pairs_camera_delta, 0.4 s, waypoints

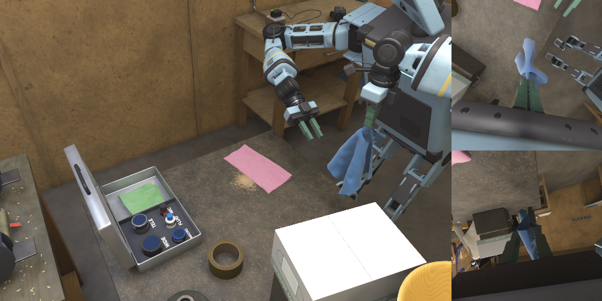R 301 -49 1229, 38 83 -40, 91 -27 31, 28. L 384 -77 969, 0 76 65, 70 -47 54, 1. Base. Camera 930, 0 -76 -65

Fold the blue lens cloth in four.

L: grip=+1
